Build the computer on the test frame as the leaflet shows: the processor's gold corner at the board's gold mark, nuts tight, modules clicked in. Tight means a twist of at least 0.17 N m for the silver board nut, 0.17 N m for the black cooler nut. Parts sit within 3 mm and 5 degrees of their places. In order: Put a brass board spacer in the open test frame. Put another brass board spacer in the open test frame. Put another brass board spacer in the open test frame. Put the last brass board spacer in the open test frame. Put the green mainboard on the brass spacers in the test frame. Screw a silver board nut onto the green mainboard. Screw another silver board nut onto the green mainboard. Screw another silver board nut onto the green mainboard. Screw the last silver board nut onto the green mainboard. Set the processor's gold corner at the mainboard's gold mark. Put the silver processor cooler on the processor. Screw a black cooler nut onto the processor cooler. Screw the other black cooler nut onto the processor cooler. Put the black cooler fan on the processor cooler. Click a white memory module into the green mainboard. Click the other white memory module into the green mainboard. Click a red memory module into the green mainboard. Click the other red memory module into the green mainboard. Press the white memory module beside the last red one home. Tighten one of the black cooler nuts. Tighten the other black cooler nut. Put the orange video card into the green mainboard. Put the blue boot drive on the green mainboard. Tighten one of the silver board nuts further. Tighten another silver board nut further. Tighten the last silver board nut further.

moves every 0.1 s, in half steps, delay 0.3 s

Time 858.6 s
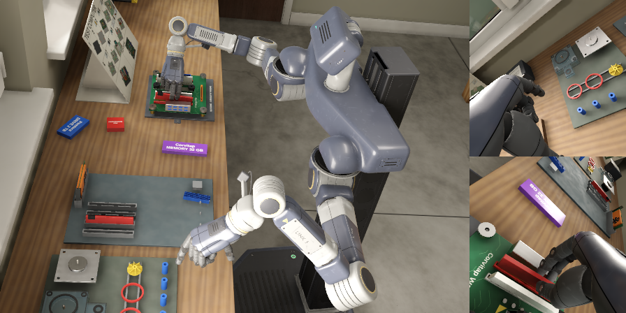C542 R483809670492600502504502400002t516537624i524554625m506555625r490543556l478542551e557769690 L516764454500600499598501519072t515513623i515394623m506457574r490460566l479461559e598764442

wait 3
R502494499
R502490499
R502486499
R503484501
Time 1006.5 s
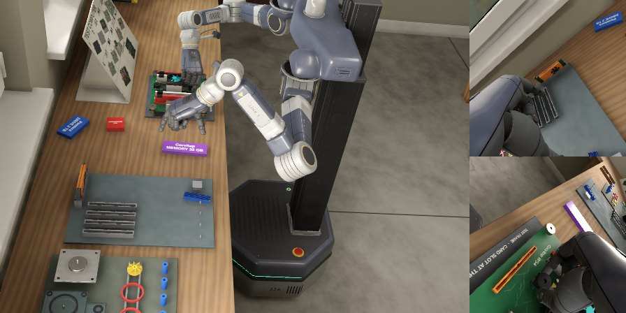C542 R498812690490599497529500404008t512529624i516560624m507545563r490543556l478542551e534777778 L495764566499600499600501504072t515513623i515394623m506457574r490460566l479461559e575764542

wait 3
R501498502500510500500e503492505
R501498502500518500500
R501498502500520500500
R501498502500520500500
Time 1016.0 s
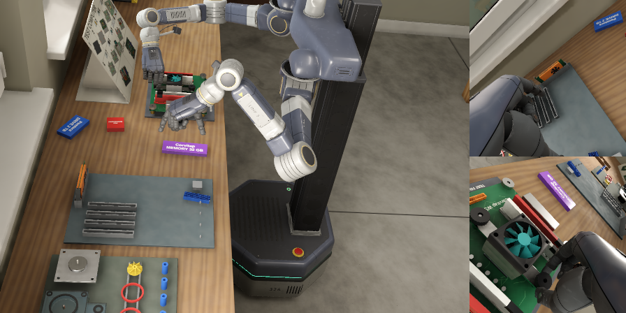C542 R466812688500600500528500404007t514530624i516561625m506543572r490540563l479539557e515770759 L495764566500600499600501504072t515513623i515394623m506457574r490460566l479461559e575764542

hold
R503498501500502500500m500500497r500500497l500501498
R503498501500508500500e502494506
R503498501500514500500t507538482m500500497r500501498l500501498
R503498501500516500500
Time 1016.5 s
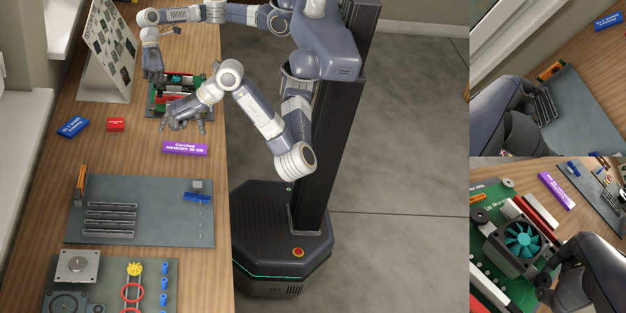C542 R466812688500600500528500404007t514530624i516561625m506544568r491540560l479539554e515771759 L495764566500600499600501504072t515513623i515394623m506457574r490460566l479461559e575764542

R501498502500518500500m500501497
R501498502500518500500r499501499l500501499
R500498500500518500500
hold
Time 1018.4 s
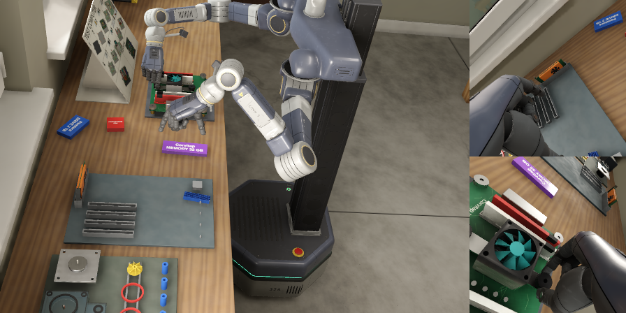C542 R466812688500600500501500400008t512530624i516560625m506545563r490543556l478542551e519772765 L495764566499600499600501504072t515513623i515394623m506457574r490460566l479461559e575764542

hold
hold
hold
hold
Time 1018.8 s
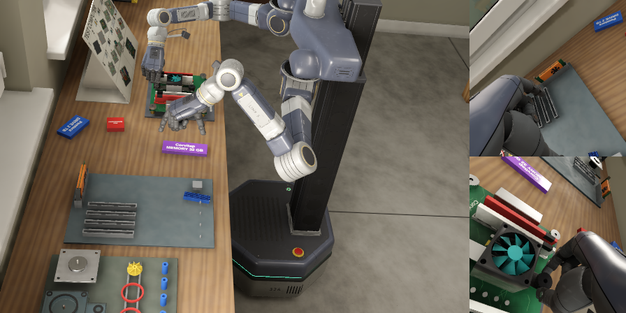C542 R466812688500600500494500400008t512530624i516561625m506545563r490543556l478542551e520771767 L495764566499600499600501504072t515513623i515394623m506457574r490460566l479461559e575764542

Rt514539481i507467482
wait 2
R501498502500504500500
R503498501500510500500
R503498501500516500500
R503498501500520500500
R501498502498520501500
R501498502498520501500
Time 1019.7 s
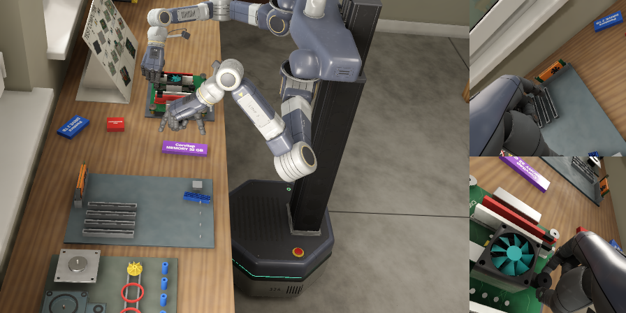C542 R466812688500600500490500401008t513530624i516561625m506545563r490543556l478542551e521771768 L495764566500600499600501504072t515513623i515394623m506457574r490460566l479461559e575764542

R503498501500518500500
R503498501500512500500
Rt516539480
hold
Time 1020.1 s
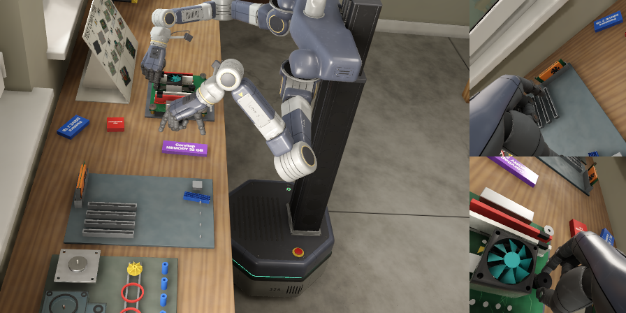C542 R466812688500600500476500403008t512530624i517561625m506545563r490543556l478542551e523771770 L495764566499600499600501504072t515513623i515394623m506457574r490460566l479461559e575764542

hold
hold
Rt517539480
hold
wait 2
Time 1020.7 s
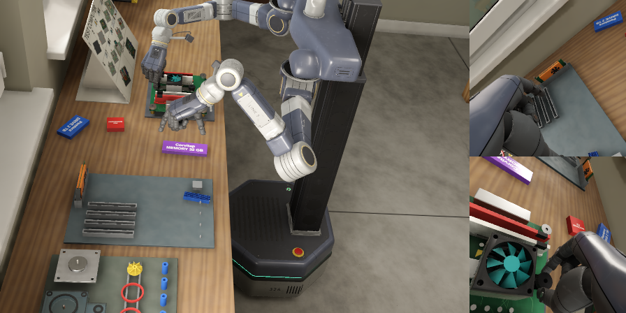C542 R466812688500600500474500404008t511530624i517561625m506545563r490543556l478542551e523771770 L495764566500600499600501504072t515513623i515394623m506457574r490460566l479461559e575764542

R501498502500508500500
R501498502500512500500t518539480i506467483
R501498502500514500500
R503498501500516500500
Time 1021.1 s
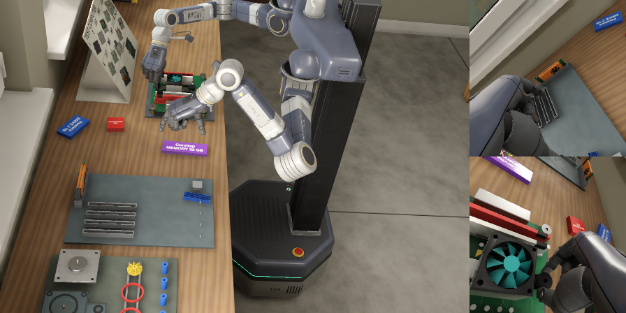C542 R466812688500600500472500404008t512530624i517561625m506545563r490543556l478542551e523771770 L495764566500600499600501504072t515513623i515394623m506457574r490460566l479461559e575764542

R503498501500516500500
R503498501500514500500e501488504
hold
hold
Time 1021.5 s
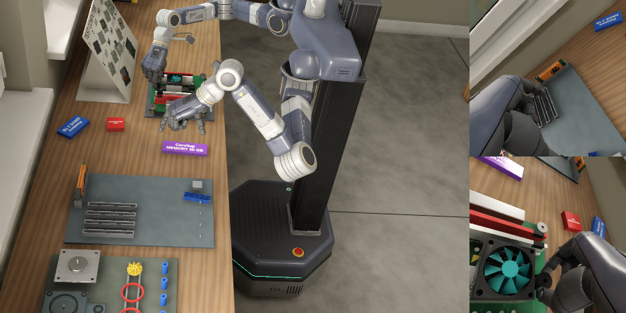C542 R466812688500600500463500407008t513530624i517561625m506545563r490543556l478542551e524771771 L495764566500600499600500504072t515513623i515394623m506457574r490460566l479461559e575764542

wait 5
Rt510521493i502482493
Rt500501500i500499500
Rt500499500i500501500
Rt501498500i500503500
Rt502497500i500504500
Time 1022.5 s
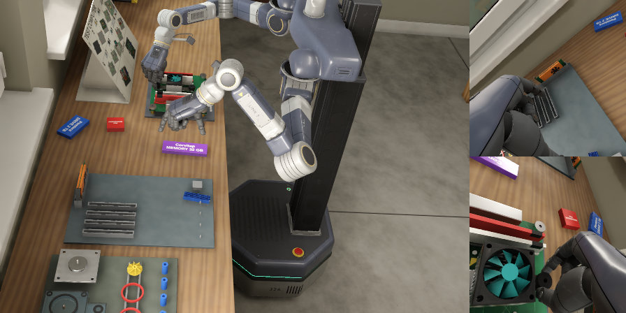C542 R466812688500600500460500408008t512529624i516561625m506545563r490543556l478542551e524770772 L495764566500600499600501504072t515513623i515394623m506457574r490460566l479461559e575764542

Rt503494500i500507500m500499503r500499502l500499501
Rt503495500i499506500m500500506r500497503l501497503
Rt503498500i499503500m500500506r500498506l500499504
Rt502501500m500500506r500499504l501498504
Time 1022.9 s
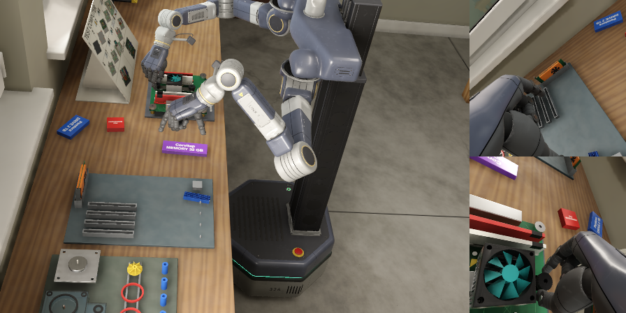C542 R466812688500600500459500409014t512526624i516565626m506545563r490543556l478542551e524770772 L495764566499600499600501504072t515513623i515394623m506457574r490460566l479461559e575764542

Rt501502500m500500502r500500503l500499506
Rm500500502r500500502
Rm500500502r500500502
Rr500500502
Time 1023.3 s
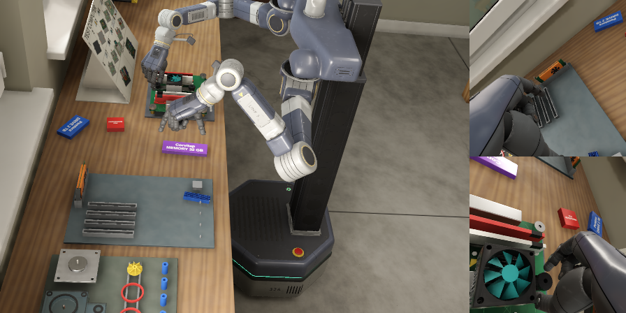C542 R466812688500600500459500409019t515523624i515570626m506544570r490540561l478540555e524770772 L495764566499600499600501504072t515513623i515394623m506457574r490460566l479461559e575764542

Rm500500502r500500502l501500501
Rm500500502r500500502
Rr500500502
hold
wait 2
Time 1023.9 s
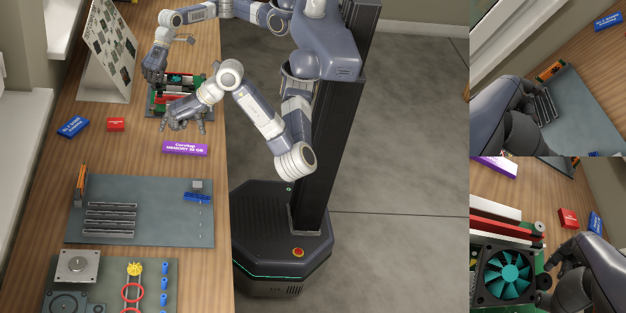C542 R466812688500600500459500409018t515524624i515569626m506544574r490540566l479539560e524770772 L495764566499600499600501504072t515513623i515394623m506457574r490460566l479461559e575764542

hold
R501486502
R501472502
R503464501
R503466501
R503478501
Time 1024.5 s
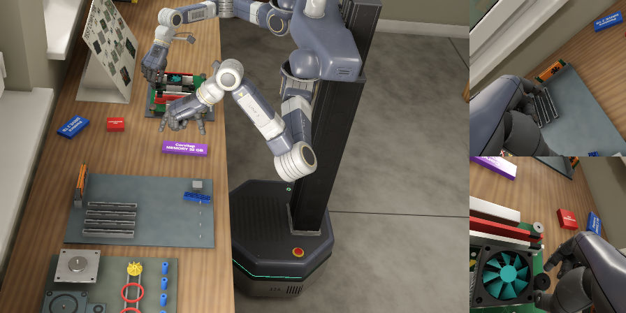C542 R466809688500600500459500409018t515524624i515569626m506544574r490540566l479539560e524768772 L495764566500600499600501504072t515513623i515394623m506457574r490460566l479461559e575764542

hold
hold
hold
hold
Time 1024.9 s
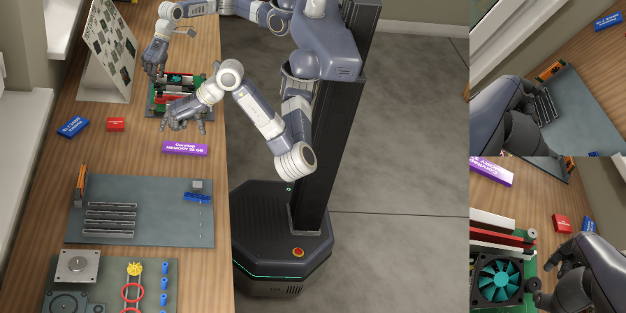C542 R466805688500600500459500409018t515524624i515569626m506544574r490540566l479539560e523766772 L495764566500600499600501504072t515513623i515394623m506457574r490460566l479461559e575764542

Ri500501500m500500501
Rt500494501i500508501m499500508
Rt500482502i500521501m498505527
Rt500470500i503529500m497538547
Rt500470498i507524499m497560542
Ri507517497m501554523
Ri505508498m503530504
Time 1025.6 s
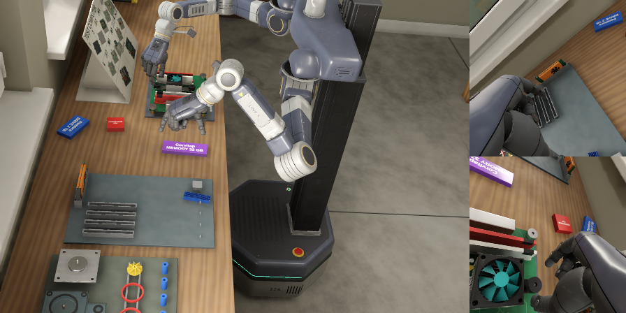C542 R466805688500600500459500409046t515508626i516589627m505549602r490540566l479539560e523766772 L495764566499600499600501504072t515513623i515394623m506457574r490460566l479461559e575764542

Rm503511499
hold
Ri501501500
hold
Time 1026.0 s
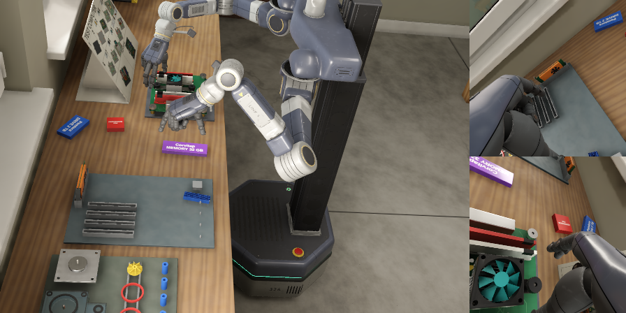C542 R466805688500600500459500409096t515489623i523605624m505603625r490540566l479539560e523766772 L495764566499600499600501504072t515513623i515394623m506457574r490460566l479461559e575764542

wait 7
R501496502500502500500i500499500m500498500
R501480502501510502500t500508501i500490500m500490500
R502464503501520502500t500511501i500488500m500487500
R506462508500530500500t500513501m500487501e507468514
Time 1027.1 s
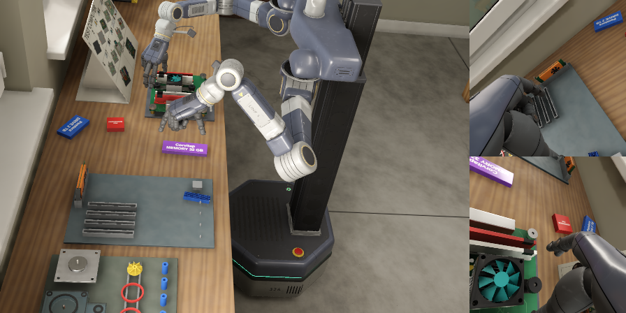C542 R466805688500600500459500409096t515488623i524605625m506606625r490540566l479539560e523766772 L495764566499600499600501504072t515513623i515394623m506457574r490460566l479461559e575764542

R509468513500536500500t500512500i500490499m500487500e512468518
R511474519498536501500t500512500i500487500m500488500e516472520
R511478524498536501500t500513500i500486501m500488500
R511484527500538500500t500512500i500487500m501488500
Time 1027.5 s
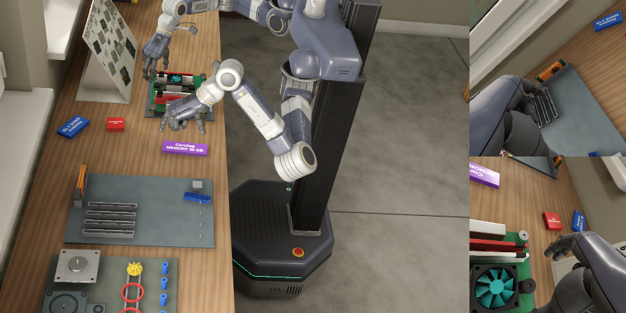C542 R466798689500600500443500418077t515500624i524592625m506592625r490540566l479539560e525760775 L495764566500600499600501504072t515513623i515394623m506457574r490460566l479461559e575763542

R513486527500538500500t500511500i500488500m501488500
R516492530500536500500t500510500i500494500m500493500
R516494530500536500500t500508500i500495500m500495500
R516496530500538500500t500502499m500497499e513480513
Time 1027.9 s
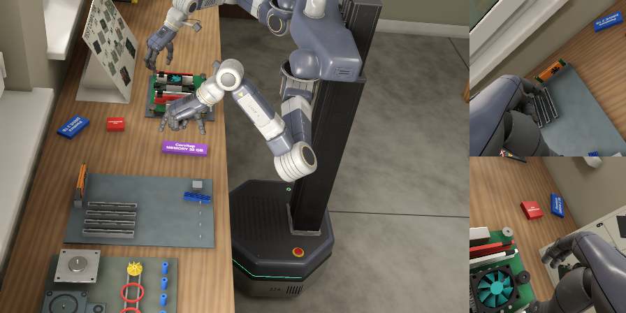C542 R468794695499600500422499437046t515515624i524575625m506577625r490540566l479539560e529755779 L495764566499600499600501504072t515513623i515394623m506457574r490460566l479461559e575764542

R514498532500538500500t501514497i499490498m500490498r500500498l500501498e512482511
R514498532498538501500t500503500i500498500m500498500r499500500l500501500e511488509
R516500530501536502500t501515496i499493498m499494498r500500498l500500498e508486504
R516500530501536502500t500495501i501505501m500504501r500500501l500500501e506490506
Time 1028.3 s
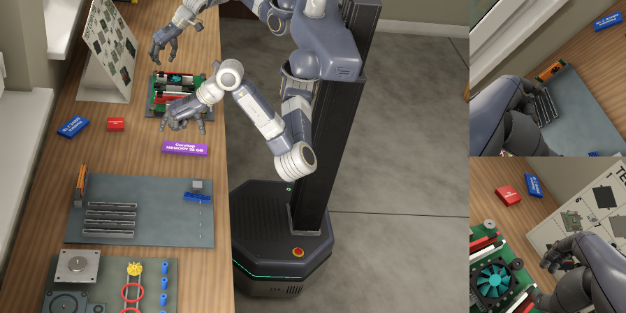C542 R472793701499600500408499462031t515523624i524569625m507570625r490540566l479539560e532751782 L495764566500600499600501504072t515513623i515394623m506457574r490460566l479461559e575764542

R516498530500538500500r500500501e503488501
R516500530500538500500
R514504529500536500500
R512510525500536500500
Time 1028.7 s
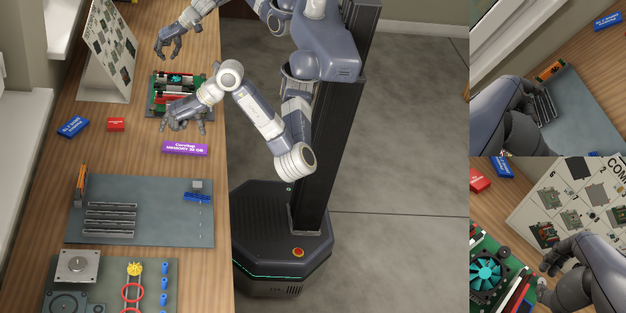C542 R474792708497600500401497490019t516531623i523565625m506566624r490540565l479539559e534749783 L495764566499600499600501504072t515513623i515394623m506457574r490460566l479461559e575764542

R511518519500534500500
R505512511500522500500
R502504503
hold
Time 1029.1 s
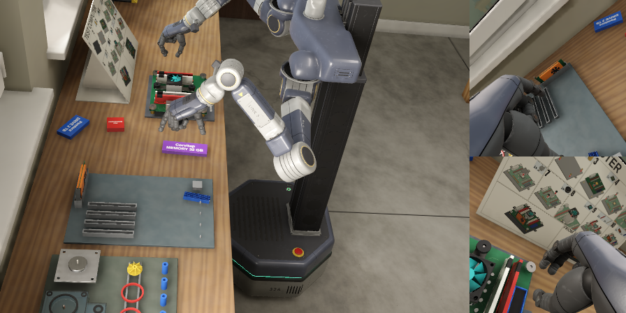C542 R477794714498600501402498518029t515525624i524569625m506569625r490540566l478539560e533748782 L495764566499600499600501504072t515513623i515394623m506457574r490460566l479461559e575764542

hold
hold
hold
B500503502
B501514508
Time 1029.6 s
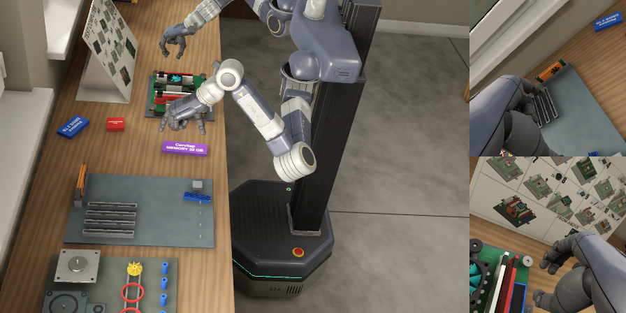C542 R477796715498600501403498524029t515525624i524569625m506569625r490540566l478539560e533749782 L495764566499600499600501504072t515513623i515394623m506457574r490460566l479461559e575764542

B502529517
B502543525
B502551530
B502553531
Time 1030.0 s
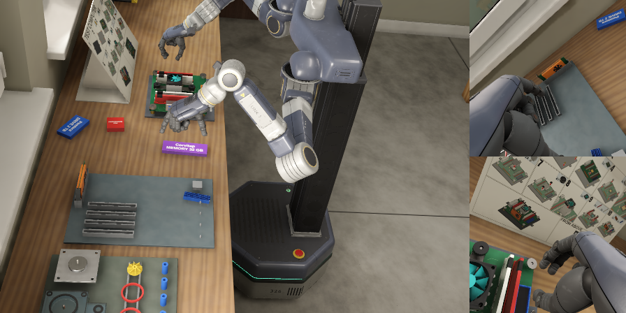C542 R476796707498600500402498522029t515525624i524569625m506569625r490540566l478539560e530749774 L498763560500600498600501507072t515513623i515394623m506457574r490460566l479461559e578764535

B502548528
B501538522
R501500509498500501500 B501524514
B501510507
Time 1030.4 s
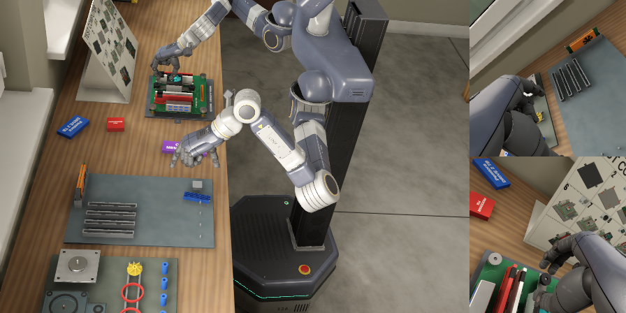C542 R474795670498600501401498513029t515525624i524569625m506569625r490540566l478539560e521749744 L509765525500600500599500516072t515513623i515394623m506457574r490460566l479461559e591764511

R499502510 B502509507
R500502507 B504522513
B507538522
B509549528
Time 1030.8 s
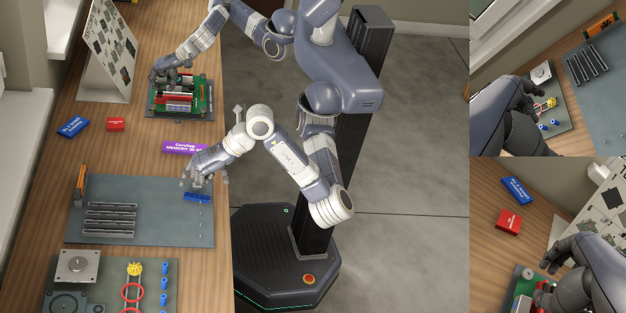C542 R473796660497600500400497509029t515525624i524569625m506569625r490540566l478539560e518749734 L513764516500600499598501519072t515513623i515394623m506457574r490460566l479461559e595764503

B510553531
B510550529
B508540523
B505526515
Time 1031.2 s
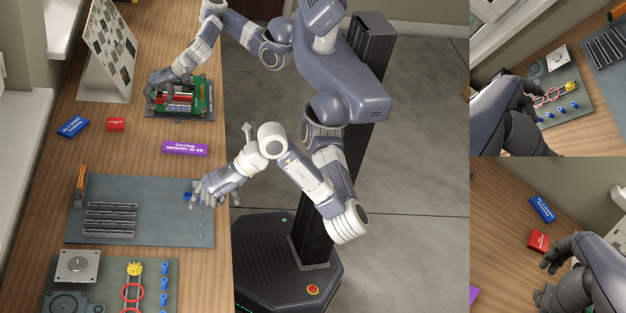C542 R472796628497600500400497501029t515525624i524569625m506569625r490540566l478539560e510749707 L524765487500600500596500527072t515513623i515394623m506457574r490460566l479461559e607764484

B502511507
hold
hold
hold
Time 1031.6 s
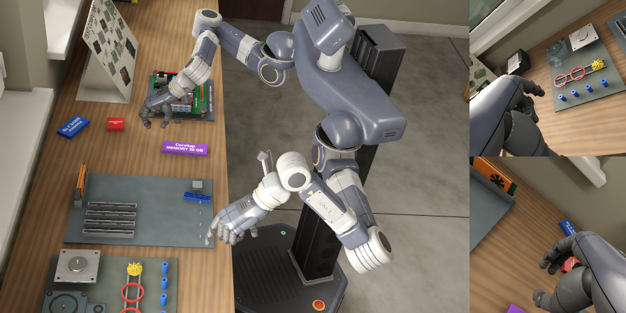C542 R473795609497600501400497496029t515525624i524569625m506569625r490540566l478539560e507749690 L531765471499600500595501532072t515513623i515394623m506457574r490460566l479461559e614764471

hold
hold
hold
hold
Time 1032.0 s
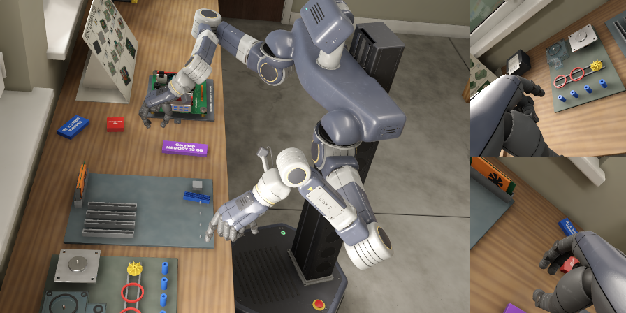C542 R473796610497600500400497496029t515525624i524569625m506569625r490540566l478539560e507749690 L531764473500600499595501532072t515513623i515394623m506457574r490460566l479461559e614764471

hold
hold
hold
hold
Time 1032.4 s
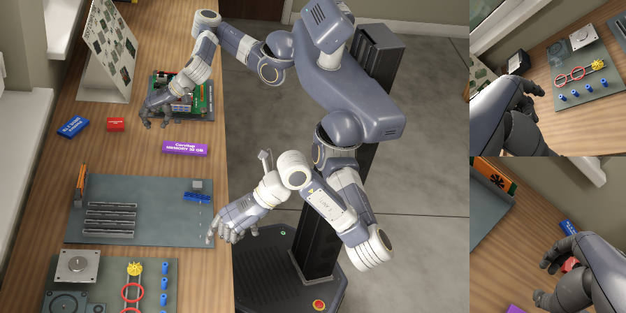C542 R473796610497600500400497496029t515525624i524569625m506569625r490540566l478539560e507749690 L531764472500600499595501532072t515513623i515394623m506457574r490460566l479461559e614764471

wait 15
R486488486
R468478466
R451484449
R438494436e460492430
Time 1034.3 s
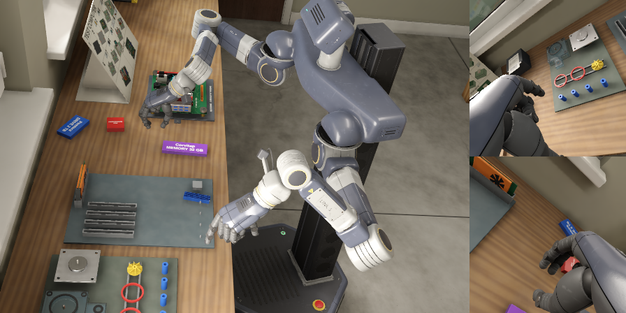C542 R471795608497600500400497496029t515525624i524569625m506569625r490540566l478539560e506748688 L531764472500600499595501532072t515513623i515394623m506457574r490460566l479461559e614764471

R432498430e463494426
R432498430e467502426
R433498432e471504421
R433500432e477504422
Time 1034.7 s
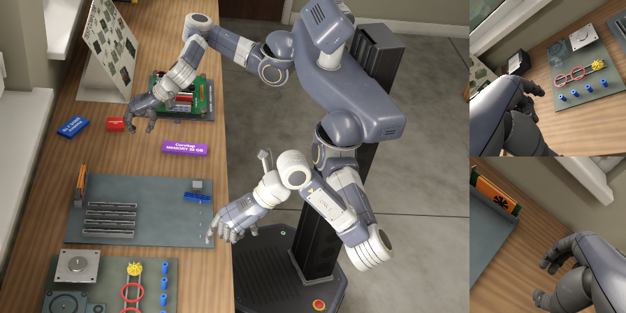C542 R458793595498600500400498496029t515525624i524569625m506569625r490540566l478539560e498747674 L531764472500600499595501532072t515513623i515394623m506457574r490460566l479461559e614764471

R433500429e482504418
R433500429e486500411
R432500430
R433504432
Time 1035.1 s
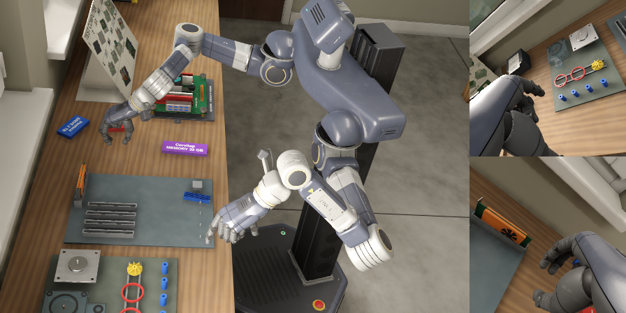C542 R443793579498600500400498496029t515525624i524569625m506569625r490540566l478539560e492747656 L531764472500600499595501532072t515513623i515394623m506457574r490460566l479461559e614764471

R437522439
R447540449
R467552469
R487552487e506524477
